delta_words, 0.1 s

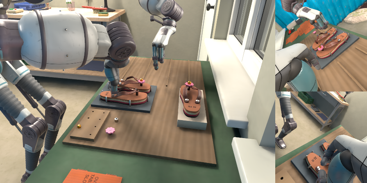R -92 385 734, 0 100 0, -15 0 99, 3, tips 24 41 133, 27 75 135, 8 54 91. L 103 362 980, 1 100 -1, 35 1 93, 47, tips 21 -12 154, 21 -104 155, 9 -54 93. Base. Camera 464, 0 47 88, 100 0 0

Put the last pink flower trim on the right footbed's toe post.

R right 3 up 8 near 35 cw 8 open 8t501493500i499507500m500500501 L right 0 open 1t500500500i501500500m500500500 B500500500
